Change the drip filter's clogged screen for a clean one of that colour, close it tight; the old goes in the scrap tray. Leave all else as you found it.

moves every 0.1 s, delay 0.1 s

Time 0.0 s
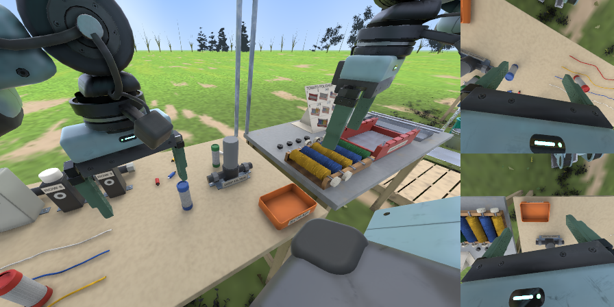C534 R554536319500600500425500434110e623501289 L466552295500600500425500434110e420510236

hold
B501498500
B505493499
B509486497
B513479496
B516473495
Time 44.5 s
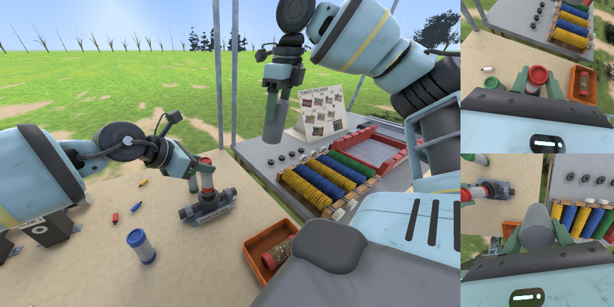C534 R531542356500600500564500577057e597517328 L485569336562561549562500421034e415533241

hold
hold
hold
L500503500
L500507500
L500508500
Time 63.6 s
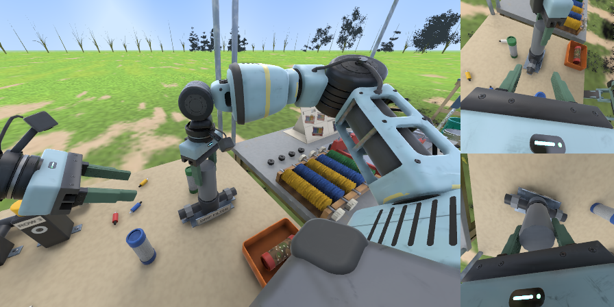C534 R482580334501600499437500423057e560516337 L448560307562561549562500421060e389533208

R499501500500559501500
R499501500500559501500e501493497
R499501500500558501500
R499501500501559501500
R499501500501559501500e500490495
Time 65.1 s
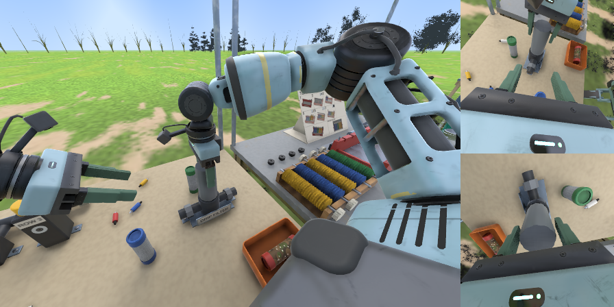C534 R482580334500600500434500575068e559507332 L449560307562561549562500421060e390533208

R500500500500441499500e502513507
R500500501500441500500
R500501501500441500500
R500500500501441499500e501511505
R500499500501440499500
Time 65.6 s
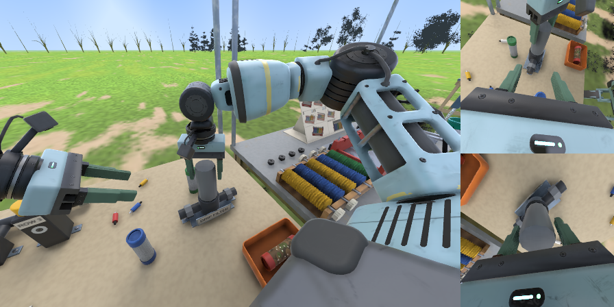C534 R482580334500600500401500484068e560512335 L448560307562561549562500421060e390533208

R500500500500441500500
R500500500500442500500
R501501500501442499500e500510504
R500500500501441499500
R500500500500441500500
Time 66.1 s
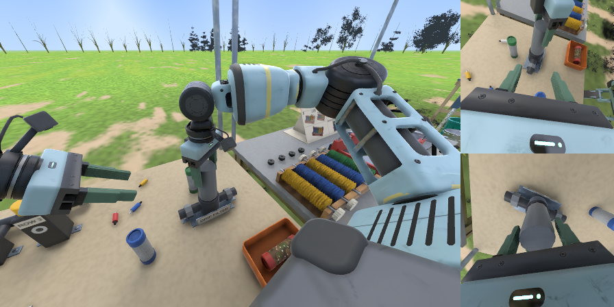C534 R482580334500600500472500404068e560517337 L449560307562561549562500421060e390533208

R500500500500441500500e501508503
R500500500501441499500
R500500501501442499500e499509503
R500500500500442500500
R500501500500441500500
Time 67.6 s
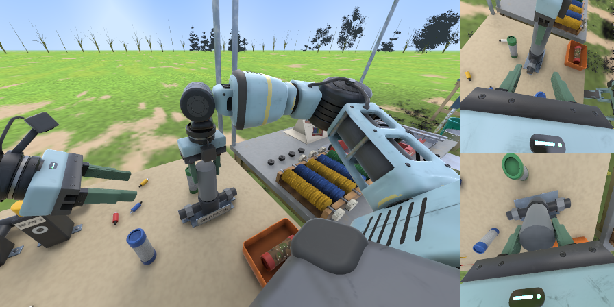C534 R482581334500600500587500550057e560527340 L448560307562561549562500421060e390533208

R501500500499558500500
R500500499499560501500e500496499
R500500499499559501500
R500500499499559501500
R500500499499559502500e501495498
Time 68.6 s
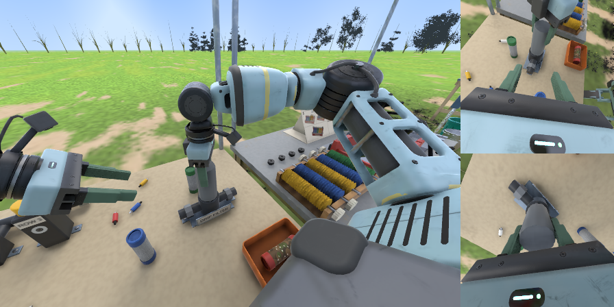C534 R483581334502600499488500401057e559519338 L449560307562561549562500421060e390533208

R499500500501558502500
R499500500501559502500
R499501500501559502500e501493497
R499501500501559502500
R499501500501559502500
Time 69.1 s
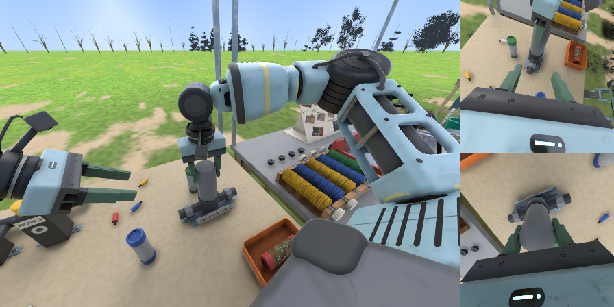C534 R483581333501600499402501478057e559514336 L449560307562561549562500421060e390533208

R499501500501556501500
R499500501501536501500
R500500501500515501500
Re503504502
hold
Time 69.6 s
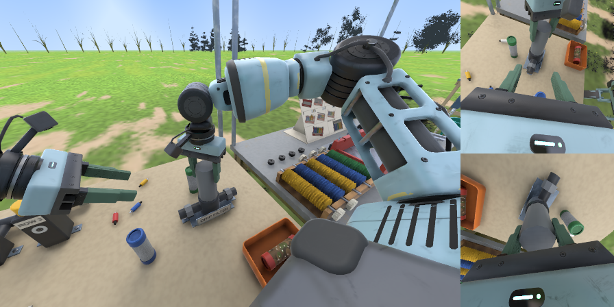C534 R483581334501600500405501530057e559510334 L449560307562561549562500421060e390533208

hold
R500500500500502501523
hold
hold
hold
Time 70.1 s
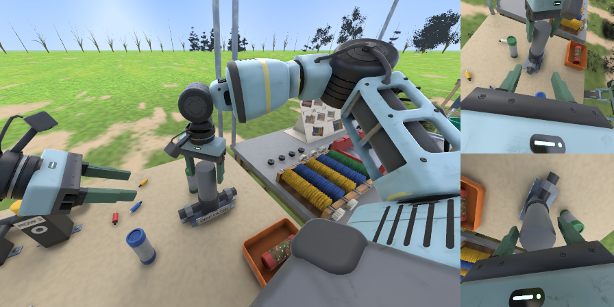C534 R483581334500600500405500531080e559511334 L449560307562561549562500421060e390533208

R500498500
R500490500500498500500
R500479500500496500500
R500466499500494500500
R502456499500492500500
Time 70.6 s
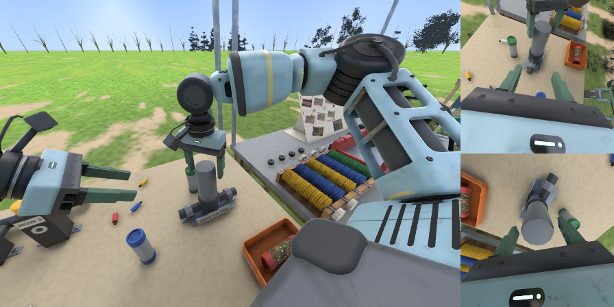C534 R482572334500600500403500526080e560508333 L449560307562561549562500421060e390533208

R510453498500490500500
R520455498500487500500e519492494
R530464497500486500500
R535475497500488500500
R530483497500490500500
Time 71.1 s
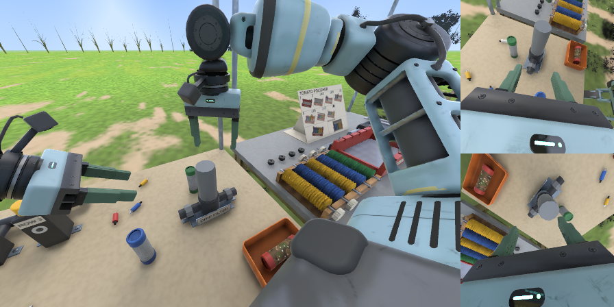C534 R494550333499600500400499504080e572504330 L448560307562561549562500421060e390533208

R521490498500493499500
R510495499500496499500
hold
R500500500
hold
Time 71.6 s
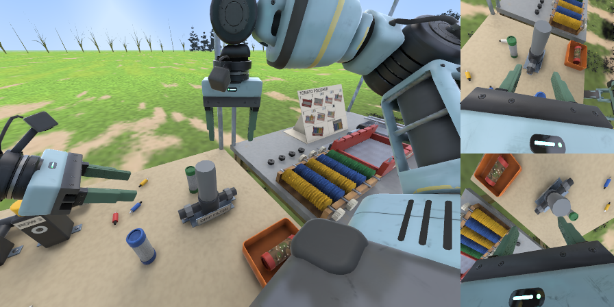C534 R500547332500600500400500496080e577505329 L449560307562561549562500421060e390533208

hold
hold
hold
hold
hold
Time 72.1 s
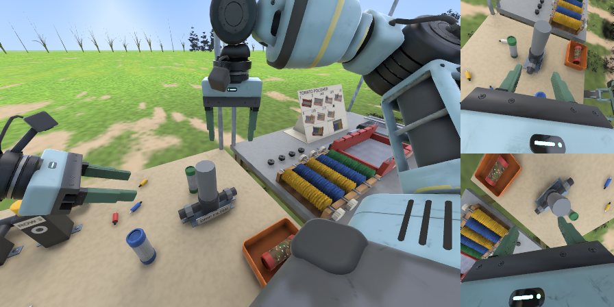C534 R500547332500600500400500496080e577505329 L449560307562561549562500421060e390533208

hold
hold
hold
hold
hold
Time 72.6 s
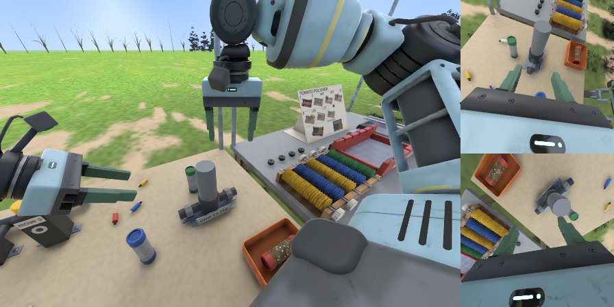C534 R500547332500600500400500496080e577505329 L449560307562561549562500421060e390533208

done
